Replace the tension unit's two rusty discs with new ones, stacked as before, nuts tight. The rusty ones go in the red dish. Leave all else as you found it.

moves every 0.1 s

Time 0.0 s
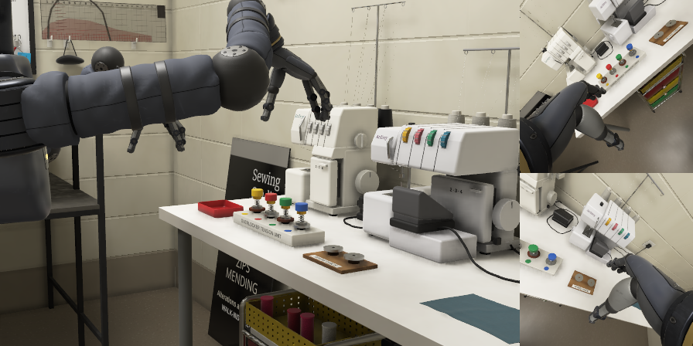C508 R517522591500600500593500537096t515488623i521606624m504606625r487607622l472604602e493503506 L439545648500600500407500463096t515512623i521394624m504394625r487393622l472396602e363547673

hold
R500499500
R500496500e500496500 L500501500e498499498
R500492500e500492500 Le496498497
R499489500e500489500 Le494497496
R499486500e500486500 Le493497494
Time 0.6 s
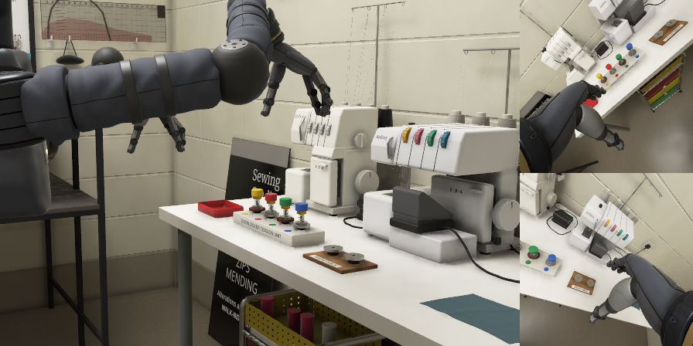C508 R517520591500600500593500537096t515488623i521606624m504606625r487607622l472604602e493500506 L439545648500600500407500463096t515512623i521394624m504394625r487393622l472396602e361546672

R500483500e500483500 Le492496493
R500482500e500482500 Le490495492
R500481499e500481500 Le490494491
R500480500e500480500 Le490493490
R500480500e500480500 Le489493490
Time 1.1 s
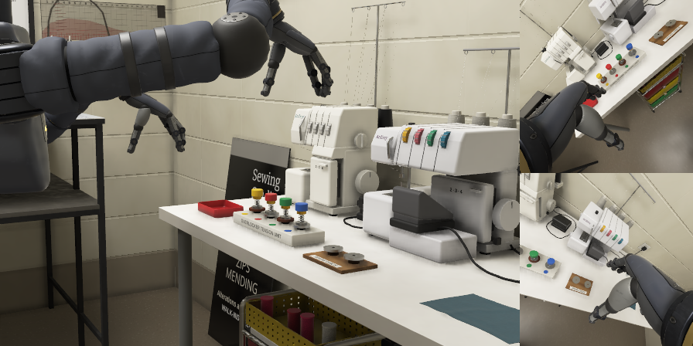C508 R517509591500600500593500537096t515488623i521606624m504606625r487607622l472604602e493490507 L439545648500600500407500463096t515512623i521394624m504394625r487393622l472396602e356543667

R500481500e500481500 Le490493491
R500483499e500483499 Le491493492
R500485499e500485499 Le493493493
R500488500e500488500 L500499500e494494494
R500492500e500492500 Le496496496
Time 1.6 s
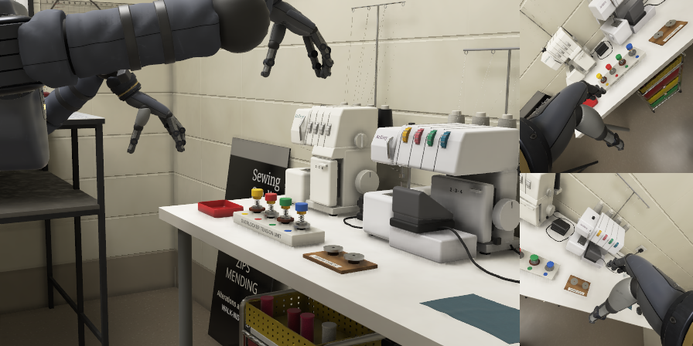C508 R517500591500600500593500537096t515488623i521606624m504606625r487607622l472604602e493481506 L439545648500600500407500463096t515512623i521394624m504394625r487393622l472396602e352540663

R500496500 L500499500
hold
R500499500
hold
hold
hold
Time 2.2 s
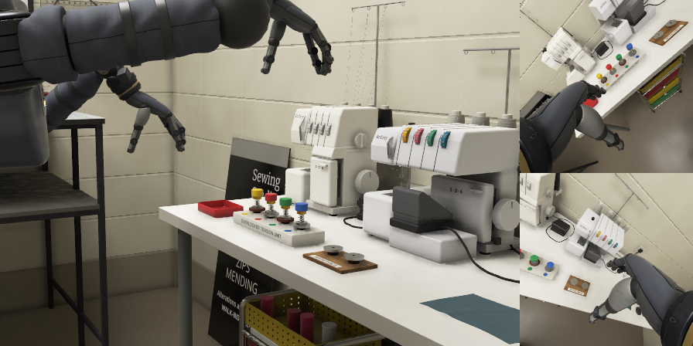C508 R517499591500600500593500537096t515488623i521606624m504606625r487607622l472604602e493481506 L439545648500600500407500463096t515512623i521394624m504394625r487393622l472396602e351539662

B504500501
B516500505
B531500510
B545501514
B553501516
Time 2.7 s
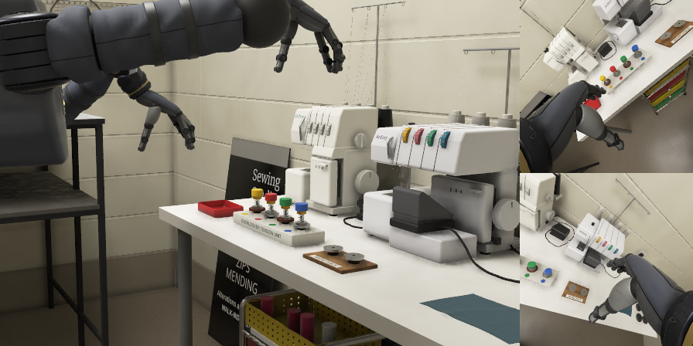C508 R523498597501600500592499539096t515488623i521606624m504606625r487607622l472604602e505481514 L444545652501600500408501461096t515512623i521394624m504394625r487393622l472396602e359539666

B554501516
B548501514
B537500511
B521500506
hold
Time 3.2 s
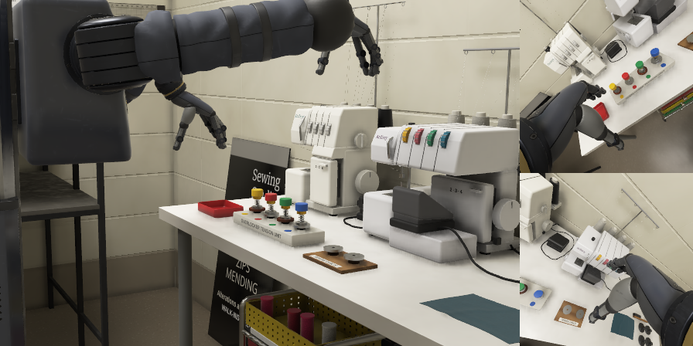C508 R544500615500600500590501543096t515488623i521606624m504606625r487607622l472604602e526480529 L462546666500600500410500457096t515512623i521394624m504394625r487393622l472396602e374539674

hold
hold
hold
hold
hold
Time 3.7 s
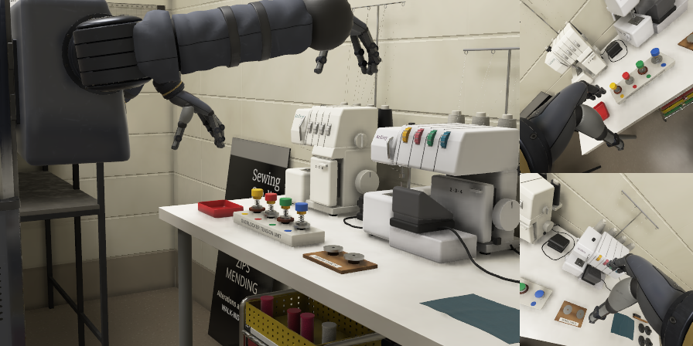C508 R543499615500600500590500544096t515488623i521606624m504606625r487607622l472604602e526481529 L461545666500600500410500456096t515512623i521394624m504394625r487393622l472396602e373539674

hold
hold
hold
Li501500500r500507501l500501500
Li502500500m501500500r500533498l502518507
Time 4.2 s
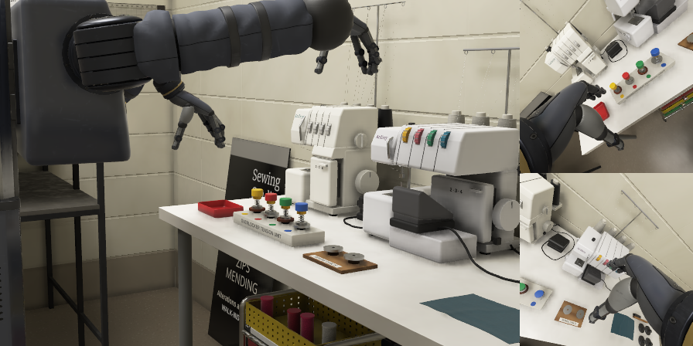C508 R543499615500600500590500544096t515488623i521606624m504606625r487607622l472604602e526481529 L462545666500600500410500456096t515512623i521394624m504394625r487395622l472396602e374539674

Lm502500500r502561474l505549500
Li502500500r502554453l507562474
Lr504529453l505542454
Lr502506473l503513462
Lr500501491l501500483
